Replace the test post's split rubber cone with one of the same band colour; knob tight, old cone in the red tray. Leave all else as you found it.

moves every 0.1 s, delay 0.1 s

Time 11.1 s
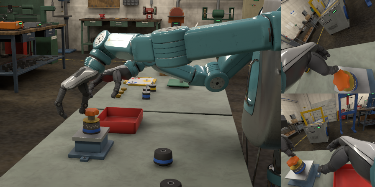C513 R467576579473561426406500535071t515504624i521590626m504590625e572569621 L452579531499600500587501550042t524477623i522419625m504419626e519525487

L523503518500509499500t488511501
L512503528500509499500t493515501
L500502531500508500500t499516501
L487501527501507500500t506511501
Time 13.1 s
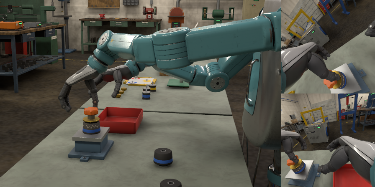C513 R467576580473561426406500535071t515504624i521590626m504590625e572569621 L451579546500600500600500499065t519500624i522419625m504419626e519526486

L494500473500507500500t495486500
L507502474500507500500t489492500
L520503481500508500500t486502500
L527504495499509500500t489510501
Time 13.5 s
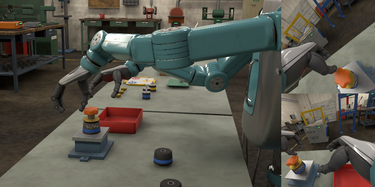C513 R467576580473561426406500535071t515504624i521590626m504590625e572569621 L450578537499600501600501490040t520474623i522419625m504419626e519525478

L527503511499509499500t494515501
L519502524500508499500t499515501
L511501529501507500500t505512501
L508500524501504500500t509505501
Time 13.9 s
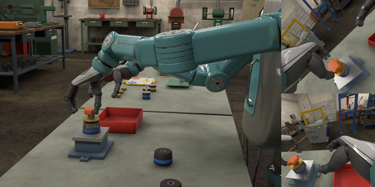C513 R467576579473561426406500535071t515504624i521590626m504590625e572569621 L458579541500600500598500479057t505492623i522419625m504419626e519526472

L509501512t510498501
L509503494t508496500e501498490
L507504481t503495500
L503502484t500495500
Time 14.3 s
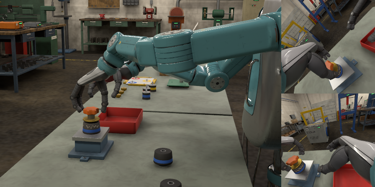C513 R467576580473561426406500535071t515504624i521590626m504590625e572569621 L462580544500600500597500477058t516492624i522419625m504419626e519526473

L501502494
hold
hold
L500500499500507500500t500498500i499503500m500503500
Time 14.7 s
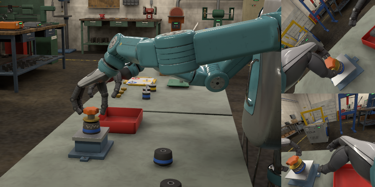C513 R467576580473561426406500535071t515504624i521590626m504590625e572569621 L462580541500600500597500476054t515488624i522419625m504419626e520526469

L500500499500512500500t500492500i499509500m500509500
L499500500500509500500t500488500i500512500m500512500
Lt500489500i500511500m500511500
Lt500501500i500501500m500501500
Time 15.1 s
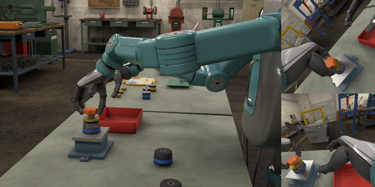C513 R467576579473561426406500535071t515504624i521590626m504590625e572569621 L462580541500600500594500465038t515481625i521427626m504428626e520526467

Lt500496499i500502499m500501499
Lt501489497i500506498m500502498
L501500500500497500500t501485497i500509498m500505498
L501499500500482500500
L500499500500465500500t501486497i499511498m500508498
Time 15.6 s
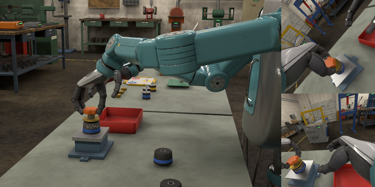C513 R467576579473561426406500535071t515504624i521590626m504590625e572569621 L462580541500600500595500470037t515479624i521427625m504427625e520526468

L500498500500455500500i499512498e496500535
L500497500500453500500
L500497500499453500500
L500496500499453500500
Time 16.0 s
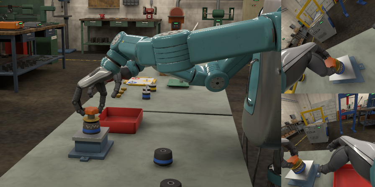C513 R467576580473561426406500535071t515504624i521590626m504590625e572569621 L462580541500600501595499532036t515479624i521428625m504428625e519527480

L500496500499454500500
L500498500499457500500e510491555
L501498500499472501500
L501497500500488501500
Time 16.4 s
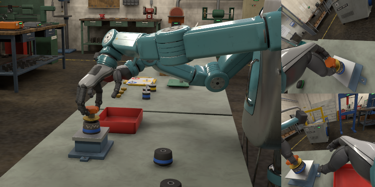C513 R467576580473561426406500535071t515504624i521590626m504590625e572569621 L462579540501600500558500581036t515480624i521428625m504429625e522526502

L501498500
L500499501500500500500
L500499501
Rt500502500m500498500
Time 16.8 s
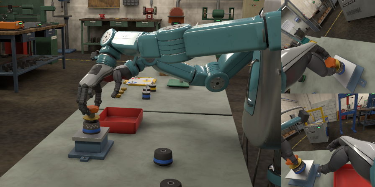C513 R467576579473561426406500535071t515504624i521590626m504590625e572569621 L462579540500600500554500584036t515480624i521428625m504429625e523525506

Rt500503500i500497500m500496500 L500496500
Rt500503500 L500491500e498492498
L500481497500501500500e495485492
Rt500503500i500501500 L499474491500502500500e493483484
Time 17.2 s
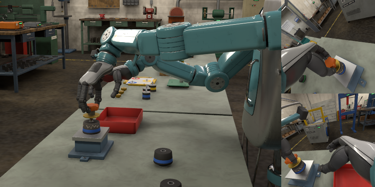C513 R467576580473561426406500535066t515506624i521588626m504587625e572569621 L462577541500600500555500584036t515480624i521429625m504429625e522524505

Rt500510500i500496500m500497500 L495478475500507500500e490488463
Rt499500500i500502500m500499500 L492487458500512500500e489494443
Rt500498500i500499500m500501500 L490494447500515500500e492496434
Rm500501500 L490497446500515499500
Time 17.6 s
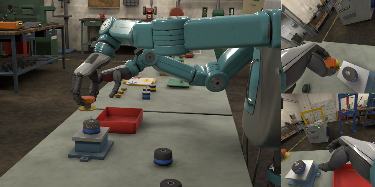C513 R467576580473561426406500535060t515511625i521587626m504585625e572569621 L459569528499600500565501576036t515480624i521429625m504429625e518519491

Rm500501500 L491499447500515499500
R500500499 L491500448500515500500
R499503485e498499498 L491500450500514500500
R499506468e495497496 L492499455500513499500
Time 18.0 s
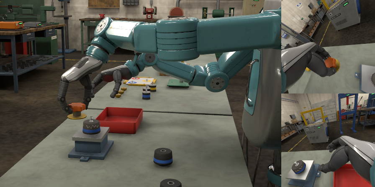C513 R467576579473561426406500535063t515508625i521587626m504586625e572569621 L455569505500600500580500560036t515480624i521429625m504429625e520518465

R498508456e491494494 L494499465500510500500
R498509451e489495486 L495499474501508500500
R497513450e490499474 L497500485
R495517452e492502467 L499500494500501500500
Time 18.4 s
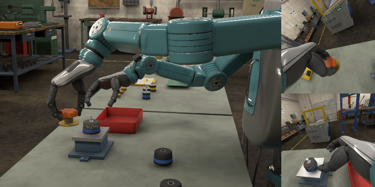C513 R466580560473561426406500535063t515508625i521586626m504586625e568567618 L453568492500600500588500548036t515480624i521429625m504429625e525518450

R494520460e494501468 Lt501484497i500510498m501505499
R494522468e495499472
R494519477e494496482
R495515485e493494491
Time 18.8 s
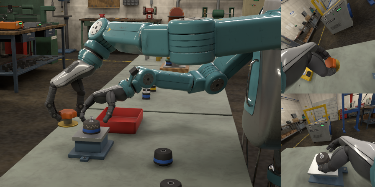C513 R464589544473561425406500534063t515508625i521586626m504586625e565567605 L453568491500600500588500548036t515480624i521429625m504429626e525518449

R497508493e496496497
Re499499499
hold
hold
Rt500502500m500498500
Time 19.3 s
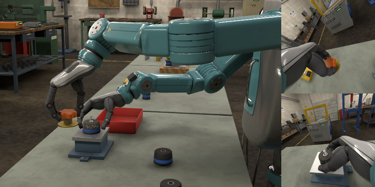C513 R463592541473561426406500535063t515508625i521586626m504586625e563566602 L453569491500600500588500548036t515480624i521429625m504429626e525518449

Rt500507500i500494500m500492500
Rt500512500i500490500m500488500
Rt500511500i500490500m500488500
Rt500510500i500493500m500493500
Rt500503499i500498499m500499499
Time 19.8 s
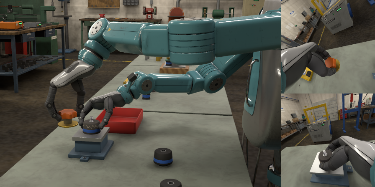C513 R462592541473561426406500535048t515515625i521580626m504578626e563566602 L453569491500600500588500548036t515480624i521429625m504429626e525518449

Rt500509498i500494498m500497498
Rt501515497i500490498m500495498
R500499500
R500490500t501516498i499489499m500493499
R500478500
R500463501
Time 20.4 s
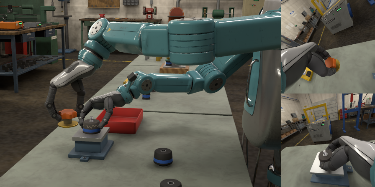C513 R462591541473561426406500535046t515516624i521579625m504578625e563566602 L453569491500600500588500548036t515480624i521429625m504429626e525518449

R501455502
R503455510
R506462521e497493522
R510477535e504498532
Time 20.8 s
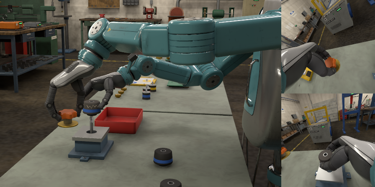C513 R463574543473561426406500535046t515516624i521578625m504577625e561563605 L453569491500600500588500548036t515480624i521429625m504429626e525518449

R513494544e512502541
R515505549e517504543
R515508549e521503541
R515508549500499500500
